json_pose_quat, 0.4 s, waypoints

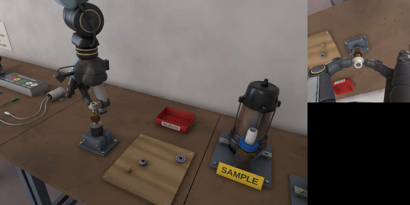R 492 -103 917, 2 5 -100, 29 96 5, 29, tips 0 -29 158, 30 116 164, 0 24 160, -30 117 164. Camera 83 -557 1274, 76 42 -50, 50 -87 3
{"arm": {"position": [0.492, -0.103, 0.917], "rotation": [0.004, 0.148, 0.989, 0.024], "gripper": 0.029, "thumb": [0.000, -0.029, 0.158], "index": [0.030, 0.116, 0.164], "middle": [0.000, 0.024, 0.160], "ring": [-0.030, 0.117, 0.164]}}

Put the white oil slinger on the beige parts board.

{"arm": {"position": [0.479, -0.149, 0.965], "rotation": [0.005, 0.234, 0.972, 0.024], "gripper": 0.015, "thumb": [0.000, -0.027, 0.157], "index": [0.030, 0.117, 0.164], "middle": [0.000, 0.021, 0.159], "ring": [-0.030, 0.113, 0.167]}}
